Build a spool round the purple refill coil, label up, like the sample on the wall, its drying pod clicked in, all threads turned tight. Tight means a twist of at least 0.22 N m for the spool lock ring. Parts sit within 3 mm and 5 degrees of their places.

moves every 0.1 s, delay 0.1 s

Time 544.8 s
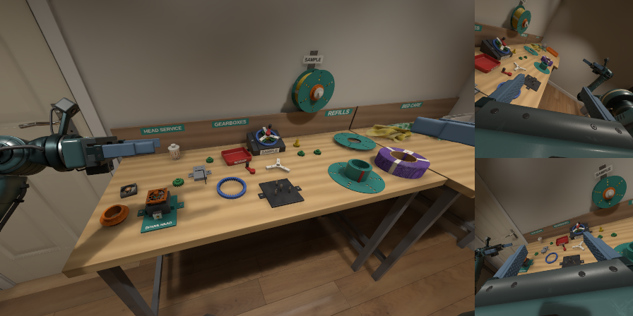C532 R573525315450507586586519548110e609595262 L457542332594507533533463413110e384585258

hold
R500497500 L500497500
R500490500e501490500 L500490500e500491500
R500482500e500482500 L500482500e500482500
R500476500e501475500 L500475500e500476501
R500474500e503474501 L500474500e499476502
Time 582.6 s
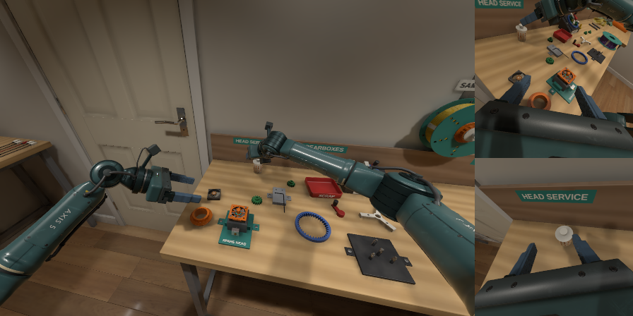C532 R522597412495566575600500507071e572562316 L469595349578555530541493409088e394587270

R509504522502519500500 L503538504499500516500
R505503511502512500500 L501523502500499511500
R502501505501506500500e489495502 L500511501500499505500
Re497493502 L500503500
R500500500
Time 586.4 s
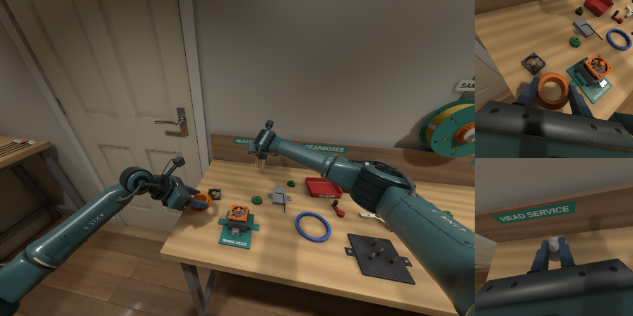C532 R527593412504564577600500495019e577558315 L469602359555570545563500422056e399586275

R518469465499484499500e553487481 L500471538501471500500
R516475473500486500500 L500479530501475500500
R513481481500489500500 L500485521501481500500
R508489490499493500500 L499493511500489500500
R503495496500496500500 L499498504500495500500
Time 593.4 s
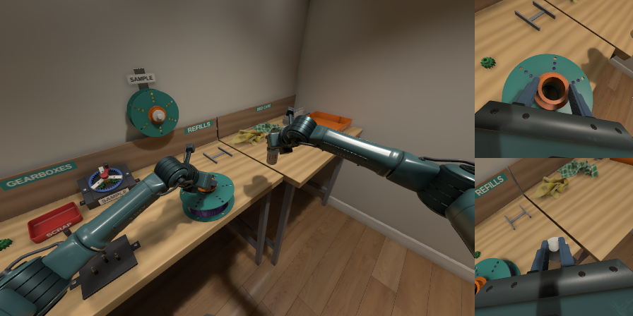C532 R535581399486564575598500518019e597554307 L471602373524570567594500466056e411587283

L500505500
L499505500
L500503500
hold
hold
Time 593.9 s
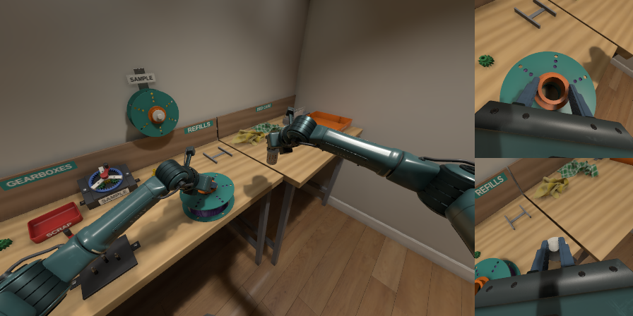C532 R535581399486564575598500518019e597554307 L471604373524570567594500466056e411588282

L500500500
hold
L500500500500500500520
hold
hold
hold
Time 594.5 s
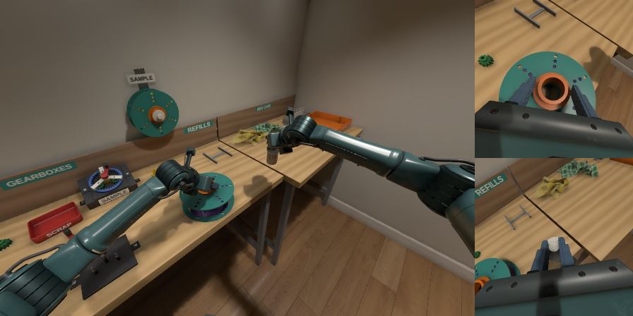C532 R535581399486564575598500518019e597554307 L471604373524570567594500466076e411588282

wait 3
L500500500499499501500
L499499500494496502500
L499497500488491503500
L499495500482484503500
L499495499477476503500
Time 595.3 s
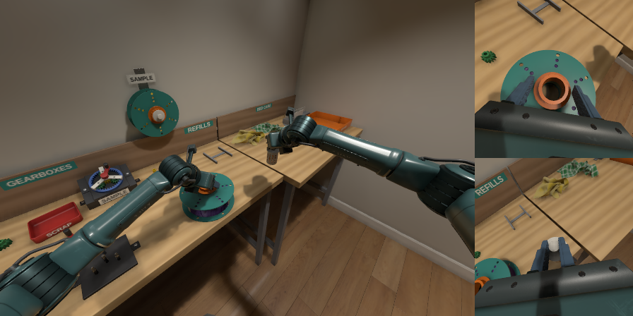C532 R535581399486564575598500518019e597554307 L471603374516578560597499475076e417584288

L498495498474469502500e535463531
L498497498475463500500e533456528
L497498498479460497500e531460522
L498499498484457495500
L499500499488455494500
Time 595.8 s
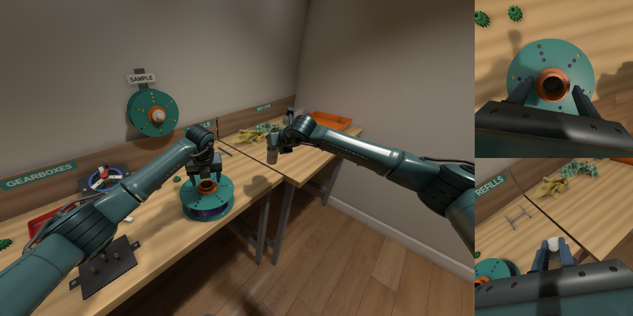C532 R535581399486564575598500518019e597553307 L471602372492597523593499537076e435565301

L500500499491455493500
L500500499494455493500
L499500500496454494500
L500501500498454495500
L500501500499453495500e501494500
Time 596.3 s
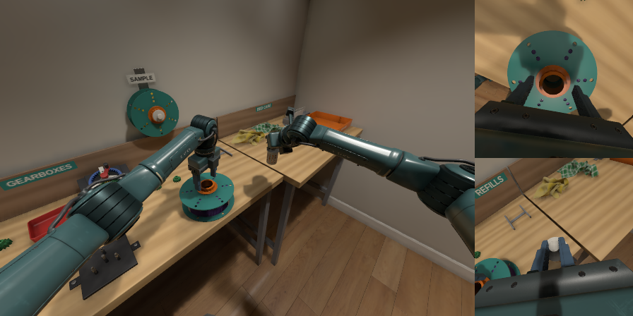C532 R535581399486564575598500518019e597553307 L471602372495600502535500594076e445558302

L500501500500454496500
L499500501501455497500
L501500500501461498500
L500500500501470499500
L500500500500480500500
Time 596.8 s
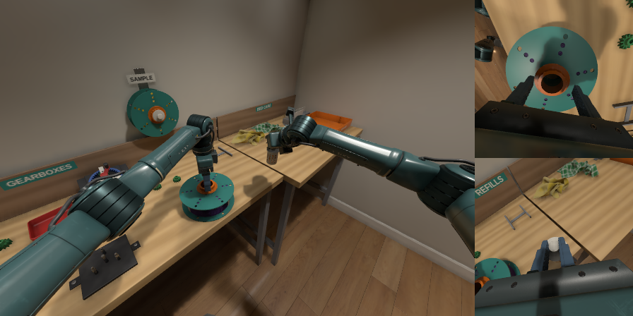C532 R535581399486564575598500518019e597553307 L471602372500600500460500592076e444558302

L500501500500489500500
hold
L500500500500499500500
hold
hold
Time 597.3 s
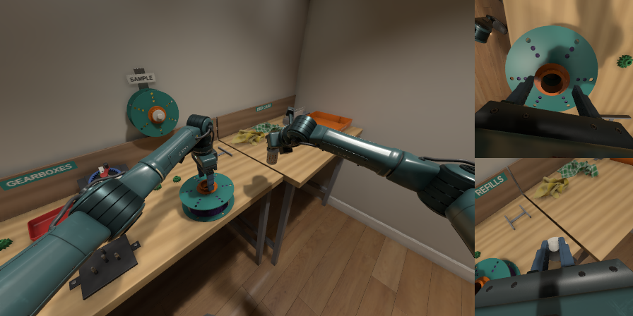C532 R535581399486564575598500518019e597553307 L471603372500600500447500585076e445558302

hold
L500504499500500500495
L501508498500500500489
L501510498
L502508498500500500479
L501505499
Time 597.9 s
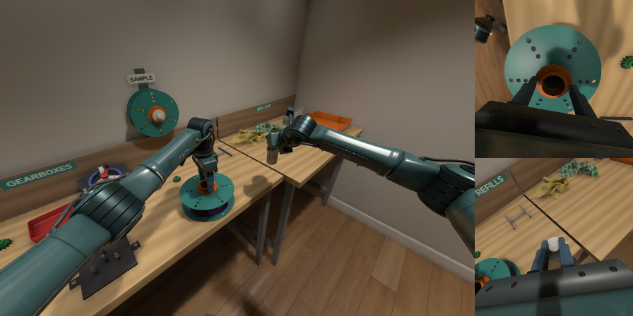C532 R535581399486564575598500518019e597553307 L471606371500600500447500585060e444561302

hold
hold
L500502499500503500500
L500502499499515500500
L500502499499530500500
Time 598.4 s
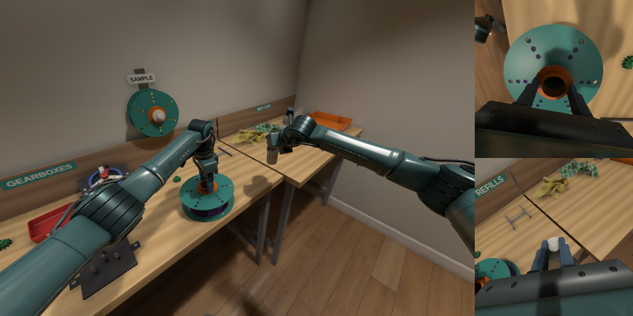C532 R535581399486564575598500518019e597553307 L471606371500600500450500587055e444561302

L500503499499545500500
L500503499499554500500
L500503499499557500500
L500503499498558500500
L500503499498559501500
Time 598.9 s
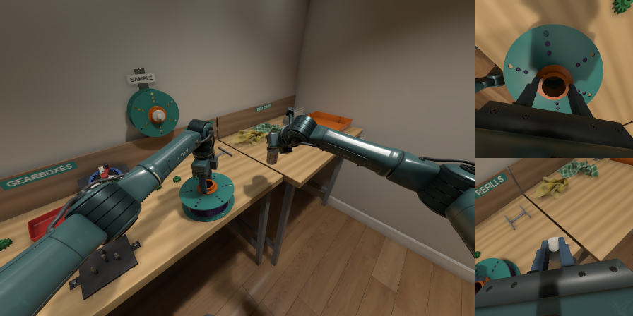C532 R535581399486564575598500518019e597554307 L472606371501600501533499594055e442559302

L500503499498558501500
L500503499498558501500
L500503499499559502500
L500503499499559502500e503499501
L500503499499558502500
